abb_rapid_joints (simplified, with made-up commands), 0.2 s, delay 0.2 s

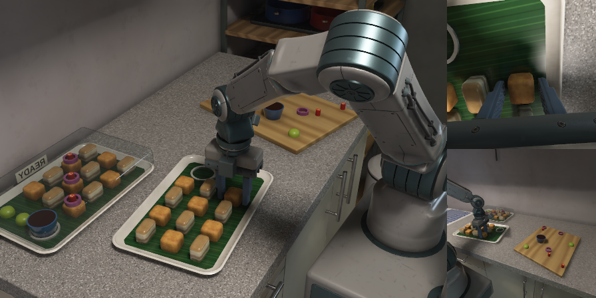R joints -86 41 -80 133 53 53 50, 386 130 24, 0 -1 -100, -98 -19 0, 46. Torso joints 518. Camera -81 850 682, 48 -70 -53, -82 -57 0
MoveAbsJ [-85.8,41.3,-79.5,132.7,53.2,53.0,49.5], v10, fine, tool0;
g_MoveTo 45.8;
Set_torso [517.7];

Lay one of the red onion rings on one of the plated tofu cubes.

MoveAbsJ [-87.7,40.8,-82.7,132.1,51.1,54.9,50.6], v80, fine, tool0;
